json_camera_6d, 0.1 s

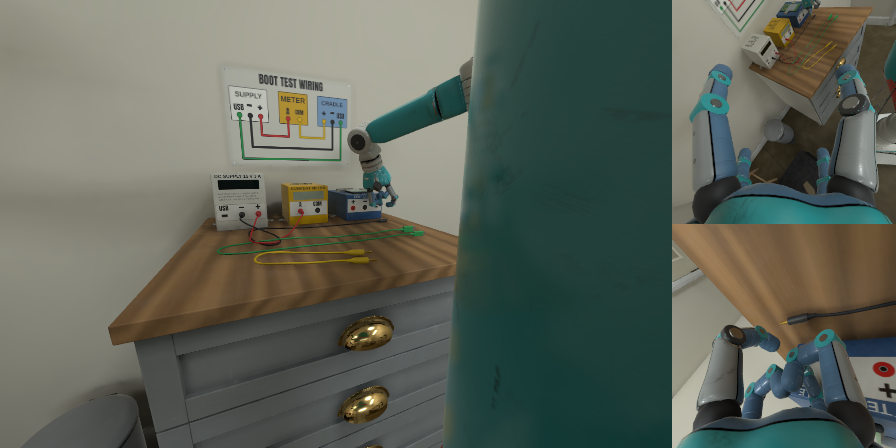R 150 -56 691, 36 80 48, -60 -19 78, 16, tips 0 -15 111, 8 0 74, 0 15 111, -3 0 74. L -328 -257 -99, 20 35 92, 97 -20 -13, 126, tips 0 73 123, 73 0 123, 0 -73 123, -73 0 123. Base. Head -58 13. Camera 156, 0 -97 -23
{"right": {"position": [0.150, -0.056, 0.691], "rotation": [-0.711, 0.568, -0.416, -0.603, -0.188, 0.775], "gripper": 0.016, "thumb": [0.000, -0.015, 0.111], "index": [0.008, 0.000, 0.074], "middle": [0.000, 0.015, 0.111], "ring": [-0.003, 0.000, 0.074]}, "left": {"position": [-0.328, -0.257, -0.099], "rotation": [-0.141, -0.915, 0.379, 0.970, -0.204, -0.132], "gripper": 0.126, "thumb": [0.000, 0.073, 0.123], "index": [0.073, 0.000, 0.123], "middle": [0.000, -0.073, 0.123], "ring": [-0.073, 0.000, 0.123]}, "base": [0.000, 0.000, 0.000], "head": [-1.011, 0.230]}

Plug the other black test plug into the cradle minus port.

{"right": {"position": [0.148, -0.048, 0.692], "rotation": [-0.708, 0.568, -0.419, -0.607, -0.187, 0.773], "gripper": 0.016, "thumb": [0.000, -0.015, 0.111], "index": [0.089, 0.000, 0.114], "middle": [0.000, 0.015, 0.111], "ring": [-0.090, 0.000, 0.114]}, "left": {"position": [-0.328, -0.257, -0.099], "rotation": [-0.140, -0.915, 0.379, 0.970, -0.203, -0.132], "gripper": 0.126, "thumb": [0.000, 0.073, 0.123], "index": [0.073, 0.000, 0.123], "middle": [0.000, -0.073, 0.123], "ring": [-0.073, 0.000, 0.123]}, "base": [0.000, 0.000, 0.000], "head": [-1.010, 0.230]}
